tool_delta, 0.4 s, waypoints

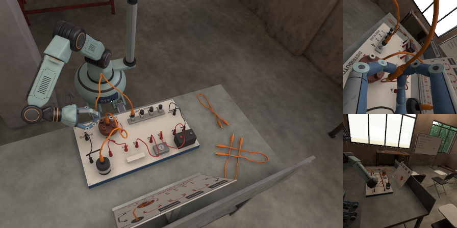R -243 856 620, 91 34 26, 35 -26 -90, 11, tips 0 -17 132, 10 9 131, -7 8 130. Base. Camera 1047, 8 79 61, 99 -10 0

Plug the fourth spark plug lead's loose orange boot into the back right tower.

R470490537497510509489t500511493i491492493m507492493
